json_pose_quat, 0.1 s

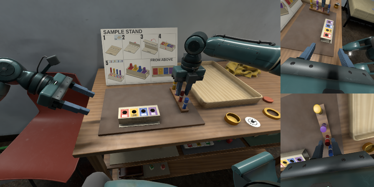R 438 -327 77, 0 -1 -100, -22 -98 1, 27. L 444 53 125, -17 -78 -60, -98 20 2, 75. Base. Head -18 40. Camera 110 -26 409, 73 -24 -64, -31 -95 0
{"right": {"position": [0.438, -0.327, 0.077], "rotation": [0.005, 0.994, -0.108, -0.001], "gripper": 0.027}, "left": {"position": [0.444, 0.053, 0.125], "rotation": [0.352, 0.569, -0.691, 0.275], "gripper": 0.075}, "base": [0.000, 0.000, 0.000], "head": [-0.313, 0.698]}

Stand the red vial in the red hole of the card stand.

{"right": {"position": [0.438, -0.327, 0.073]}, "head": [-0.311, 0.697]}
